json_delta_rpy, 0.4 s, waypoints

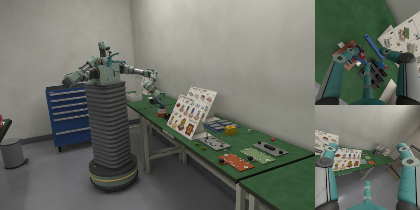R 505 -244 1386, 94 32 -7, 33 -94 3, 142, tips 0 -82 147, 71 41 147, -71 41 147. L 549 250 956, 20 64 -74, 49 59 64, 53, tips 0 40 146, 28 -16 152, -26 -16 152. Base. Camera 1946 -1661 1504, -59 77 -24, 80 59 -6

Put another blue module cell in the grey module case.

{"right": {"position": {"x": -0.2, "y": 0.2, "z": 0.2}, "rotation": {"roll": 0.0, "pitch": -0.1, "yaw": 0.0}}, "left": {"position": {"x": -13.8, "y": 7.9, "z": -5.8}, "rotation": {"roll": -4.6, "pitch": -8.2, "yaw": 0.3}, "grip": 0.27, "thumb": {"thumb_x": 0.0, "thumb_y": 0.7, "thumb_z": 0.7}, "index": {"index_x": -5.1, "index_y": 0.7, "index_z": -0.8}, "middle": {"middle_x": 5.2, "middle_y": 1.5, "middle_z": -1.1}}, "base": {"forward": -0.2, "left": 0.1, "turn_left": 0.0}}
